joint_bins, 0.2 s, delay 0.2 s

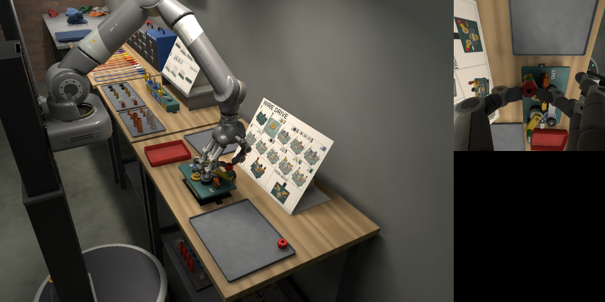R joints -2 46 -44 107 30 54 102, 506 -285 152, 0 0 -100, -100 5 0, 23, tips 0 -25 159, 30 95 176, 0 21 160, -30 95 176. Torso joints 867. Base. Camera -6 -1231 863, 40 75 -52, 89 -47 1

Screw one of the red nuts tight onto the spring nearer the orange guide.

131 126 132 128 124 126 115 41 128 123 130 128 128 128 128 136 131 128 128 128 128 128 128 128
